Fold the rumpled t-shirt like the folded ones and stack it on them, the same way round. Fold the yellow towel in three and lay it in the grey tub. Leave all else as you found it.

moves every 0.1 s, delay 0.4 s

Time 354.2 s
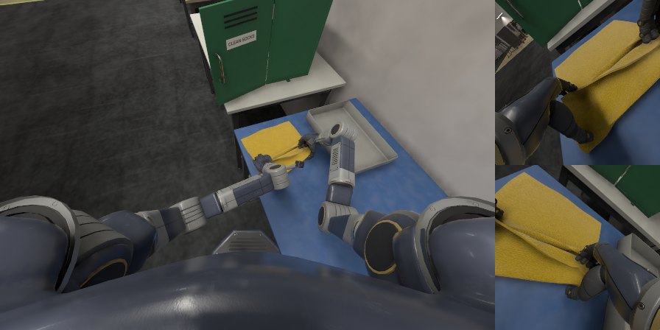C562 R571670356498598481467518593060t515510624i521586625m504585625r488584621l472586609e566624268 L523673332507600506534503406096t515509623i521396625m504394625r487393621l472396602e457624269 E500562

R499501502498500499500t500504500i500495500m500496500r500496500l500497500
R499501502t500504500i500495500m500496500r500495500l500496500
R498501502498500499500t500504500i500495500m500496500l500496500
R498501502t500504500i500496500m500496501r500496500l500496500
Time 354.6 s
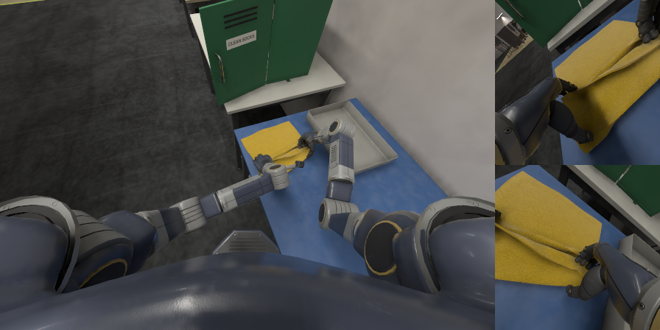C562 R570670357499597478467521592050t515515624i521580625m504579625r488578621l472580609e567623270 L523673332507600506534503406096t515509622i521396625m504394625r487393621l472396602e457624269 E500562

R498501502498500500500t500504500i500496500m500496501r500496500l500496500
R498501502498500500500t500504500i500496500m500496501r500496500l500496500
R498501502498500499500t500504500i500496500m500496500r500496500l500496500
R499501501500500500500t500504500i500496500m500496500l500496500
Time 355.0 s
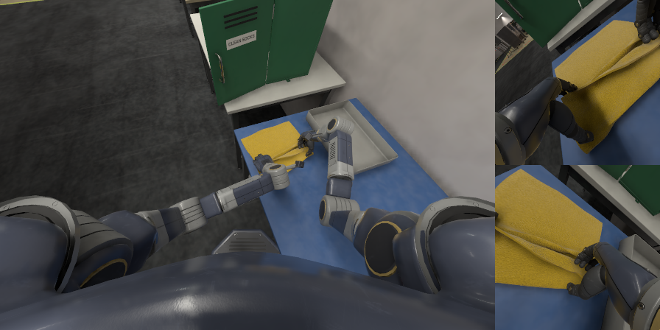C562 R570671359500597476467523592040t515519624i521575625m504574625r488573621l473575609e567622273 L523673332507600506534503406096t515509623i521396625m504394625r487393621l472396602e457624269 E500562

R499501499505500502500t500504500i500496500
R500502497509500503500t500504499i500499500m499500500r500497501l500496500
R501502496510500504500t499500500r500499501l500499500
R501502496511500504500t500503499i500499500m500500501r500497500l500496500
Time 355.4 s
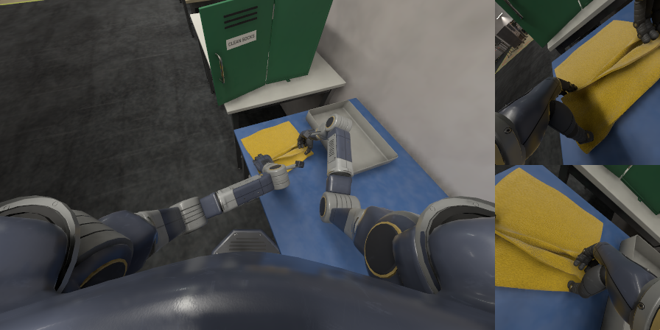C562 R569671360500597474467524591031t515524624i521570625m504568625r488568621l473571609e568621274 L523673332507600506534503406096t516509622i521396625m504394625r487393621l472396602e457624269 E500562

R500502497512500504500t501511498i500494499m500498500
R501502497511500504500t500499500i500501500m500501500r500501500l500501500
R501502496511500504500t500504500i500498500m500499500r500498500l500499500
R501502497512500504500t501509498i500494499m500497500r500497500l500498500
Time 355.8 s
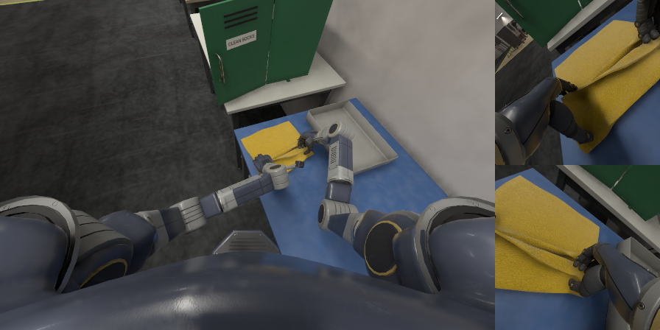C562 R569672359494599491466506594025t515527624i521568625m504567625r488565622l473567609e566625267 L523673332507600506534503406096t516509623i521396625m504394625r487393621l472396602e457624269 E500562

R501503497511500504500t501513497
R500503497510500503500t501508498r500497500l500497500
Rt500501500i500499500m500498500r500497500l500497500
Rt499496501i500501500m500499500
